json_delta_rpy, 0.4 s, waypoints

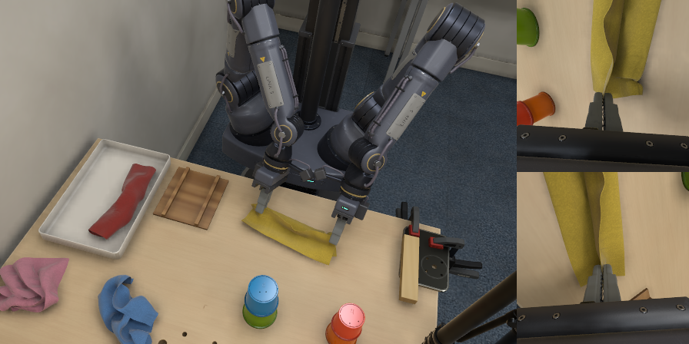R 380 -27 36, 43 -10 -90, 87 -23 44, 2. L 416 172 51, 49 -7 -87, -86 14 -49, 2. Base. Camera 1049 124 988, -63 -16 -76, -31 95 6

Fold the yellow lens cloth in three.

{"right": {"position": {"x": -4.2, "y": 1.0, "z": -5.5}, "rotation": {"roll": -2.4, "pitch": -7.5, "yaw": 0.6}, "grip": 0.03}, "left": {"position": {"x": -8.9, "y": 1.5, "z": -9.3}, "rotation": {"roll": -0.6, "pitch": -6.1, "yaw": -0.2}, "grip": 0.03}, "base": {"forward": 0.0, "left": -0.6, "turn_left": 0.0}}
